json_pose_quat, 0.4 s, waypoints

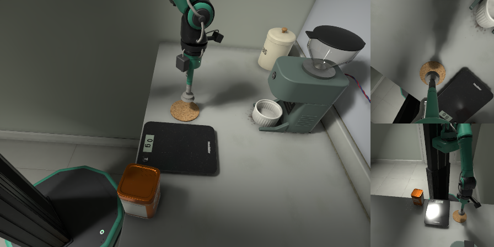R 508 -280 57, 0 0 -100, 0 -100 0, 0. Camera 112 -636 548, 48 43 -76, 73 -68 7
{"arm": {"position": [0.508, -0.280, 0.057], "rotation": [0.000, -1.000, 0.000, 0.002], "gripper": 0.000}}

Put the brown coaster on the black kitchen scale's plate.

{"arm": {"position": [0.499, -0.281, 0.004]}}
